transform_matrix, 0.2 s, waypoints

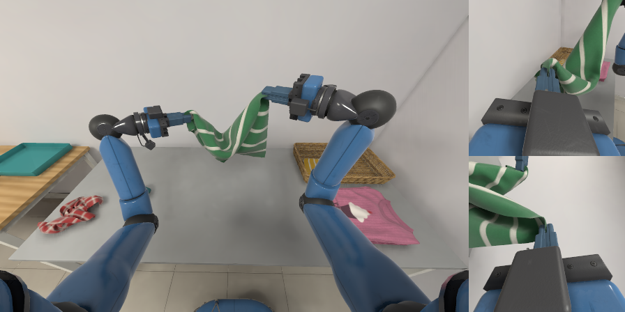R 539 -91 1445, 59 80 -6, -13 17 98, 2. L 600 162 1339, 50 -86 -12, -85 -45 -27, 3. Base. Head 0 42. Camera 114 0 1600, 74 0 -67, 0 -100 0
right matrix: -0.796 -0.131 0.591 0.539 0.569 0.174 0.804 -0.091 -0.208 0.976 -0.064 1.445; gripper: 0.002
left matrix: -0.178 -0.848 0.499 0.600 -0.239 -0.454 -0.858 0.162 0.955 -0.272 -0.122 1.339; gripper: 0.003
base: 0.000 0.000 0.000
head: 0.000 0.734

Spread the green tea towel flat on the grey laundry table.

right matrix: -0.775 -0.077 0.628 0.541 0.595 0.247 0.765 -0.087 -0.214 0.966 -0.145 1.464; gripper: 0.000
left matrix: -0.155 -0.859 0.488 0.608 -0.238 -0.447 -0.863 0.156 0.959 -0.249 -0.135 1.313; gripper: 0.000
head: 0.000 0.736
